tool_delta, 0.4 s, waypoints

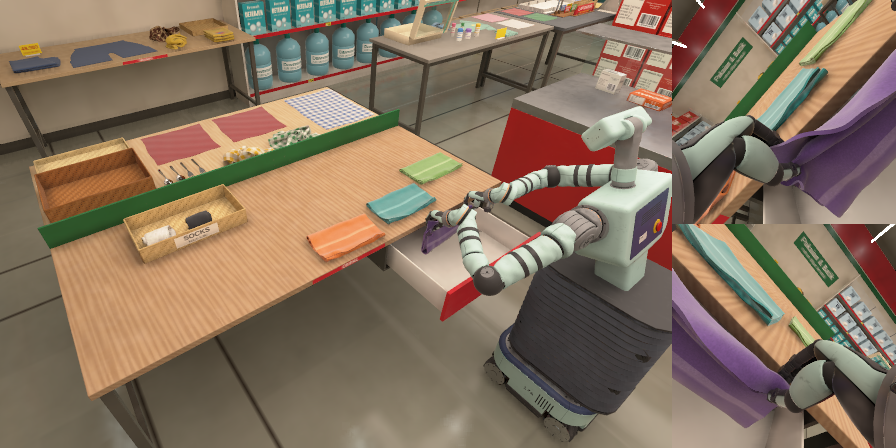R 567 1051 1371, -14 97 20, -57 -25 79, 9, tips 12 25 104, 17 46 105, 4 48 105. L 390 1050 1243, -14 97 20, 57 25 -78, 5, tips 13 -27 105, 17 -45 105, 4 -45 106. Base. Camera 1814, 0 64 77, 100 0 0

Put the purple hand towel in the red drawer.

R500493531500500500491t503522491i500487494m500492496 L500507531500500500495t502477491i499514493m500509495 B500500500
